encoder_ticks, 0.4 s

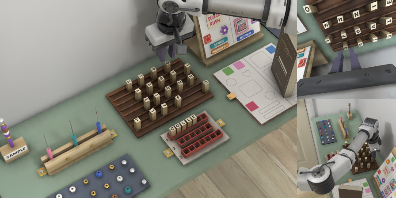R joints 41 99 -91 75 -87 86 -131, 877 -36 821, 13 -4 -99, 25 97 0, 19. Torso joints 497. Camera 247 573 1769, 46 -40 -79, -67 -74 -2
2511,3171,1010,2907,1056,3027,559,19,497

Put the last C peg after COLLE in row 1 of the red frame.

2511,3165,1004,2910,1048,3018,561,19,497
